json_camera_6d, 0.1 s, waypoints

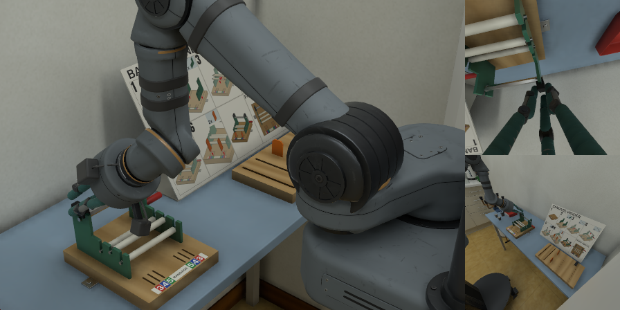R -270 84 1130, -60 32 73, -28 77 -58, 19. Base. Camera 766, 0 -87 -49
{"arm": {"position": [-0.270, 0.084, 1.130], "rotation": [0.746, 0.553, 0.371, -0.282, 0.767, -0.576], "gripper": 0.019}, "base": [0.000, 0.000, 0.000]}

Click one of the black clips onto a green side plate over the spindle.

{"arm": {"position": [-0.270, 0.084, 1.129], "rotation": [0.751, 0.553, 0.360, -0.286, 0.765, -0.578], "gripper": 0.000}, "base": [0.000, 0.000, 0.000]}
